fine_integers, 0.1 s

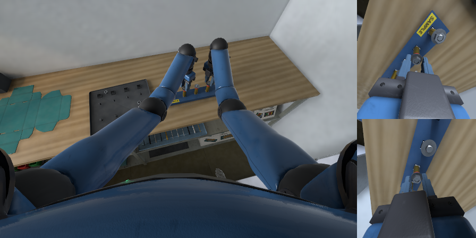R 687 -195 109, 0 -1 -100, 73 69 -1, 30. L 652 -48 108, 0 0 -100, 73 68 0, 30. Base. Camera 95 -1 756, 47 -1 -88, -2 -100 0
68658,-19459,10902,-12439,-28843,122,3011,65156,-4799,10762,12528,28784,-19,3013,0,0,0

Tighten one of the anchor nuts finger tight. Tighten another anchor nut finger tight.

68688,-19465,10857,-11041,-29407,123,11,65087,-4803,10719,11133,29354,-18,13,3,7,2
